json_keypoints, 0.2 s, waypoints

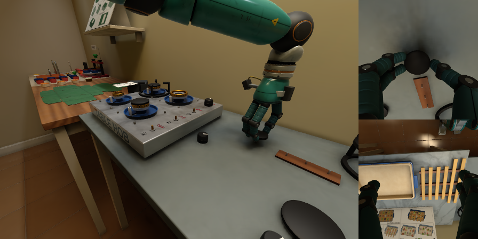R 238 -435 274, 0 0 -100, 0 100 0, 126, tips 0 -75 146, 12 74 147, -12 74 147. L 570 146 40, 0 1 -100, 94 -33 0, 38, tips 0 28 146, 12 -27 146, -12 -28 147. Base. Head 45 26. Camera 173 65 242, 63 64 -44, 71 -71 0
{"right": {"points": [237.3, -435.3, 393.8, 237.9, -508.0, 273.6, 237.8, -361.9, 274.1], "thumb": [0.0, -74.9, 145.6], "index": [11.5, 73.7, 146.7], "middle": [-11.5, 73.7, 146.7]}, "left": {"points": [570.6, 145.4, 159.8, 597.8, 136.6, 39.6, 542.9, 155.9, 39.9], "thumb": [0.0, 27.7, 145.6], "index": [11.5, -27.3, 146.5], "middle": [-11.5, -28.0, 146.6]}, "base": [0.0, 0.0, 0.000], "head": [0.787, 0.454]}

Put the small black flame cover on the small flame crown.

{"right": {"points": [236.9, -435.0, 394.1, 237.5, -507.7, 273.9, 237.4, -361.6, 274.3]}, "left": {"points": [557.2, 181.4, 185.8, 577.2, 175.7, 65.7, 536.5, 188.9, 65.9], "thumb": [0.0, 19.7, 143.6], "index": [11.5, -22.3, 145.4], "middle": [-11.5, -22.1, 145.5]}, "base": [0.0, 0.1, 0.000], "head": [0.784, 0.453]}
